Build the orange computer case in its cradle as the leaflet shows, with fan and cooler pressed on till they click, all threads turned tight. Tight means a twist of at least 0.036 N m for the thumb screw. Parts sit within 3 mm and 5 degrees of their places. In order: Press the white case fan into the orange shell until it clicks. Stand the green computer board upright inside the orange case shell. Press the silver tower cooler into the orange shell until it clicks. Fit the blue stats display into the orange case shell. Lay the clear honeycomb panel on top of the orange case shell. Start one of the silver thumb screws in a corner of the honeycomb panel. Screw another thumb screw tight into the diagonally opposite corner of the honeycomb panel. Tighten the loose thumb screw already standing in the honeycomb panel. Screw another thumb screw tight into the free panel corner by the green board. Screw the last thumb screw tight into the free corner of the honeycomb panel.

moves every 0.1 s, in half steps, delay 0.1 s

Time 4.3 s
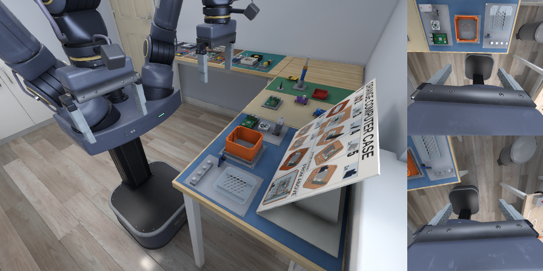C539 R457558329500600500438500421110e386475353 L511552382500600500438500421110e486475457

B514486500
hold
hold
hold
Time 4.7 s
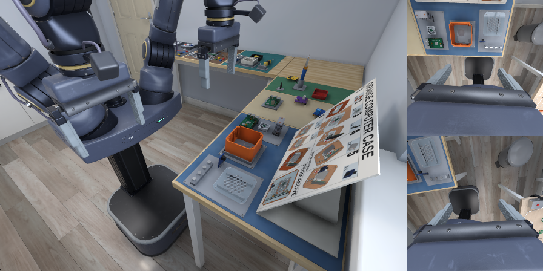C539 R458558322500600500438500421110e387475344 L512552375500600500438500421110e487475448

hold
hold
R484500490 L513514509500500500460
R465498481 L528530523500498500460
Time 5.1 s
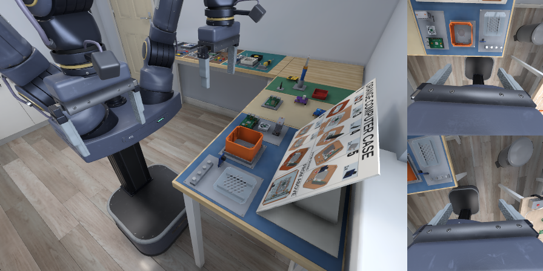C539 R458558322500600500438500421110e387475344 L512552376500600500438500421110e487475448

R442498467 L547552538500498500460
R432498460 L560566547500498500500
R426498455 L572578552500498500460
R432498460 L575584555499496498466
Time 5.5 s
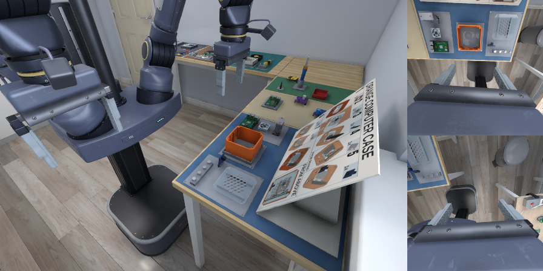C539 R447558315500600500438500421110e381474347 L522563383499600500439500421083e490477449

R446500466 L578588558
R465498479 L575584557
R482498489 L578586558500498500500
R493498498 L580588558500496500500
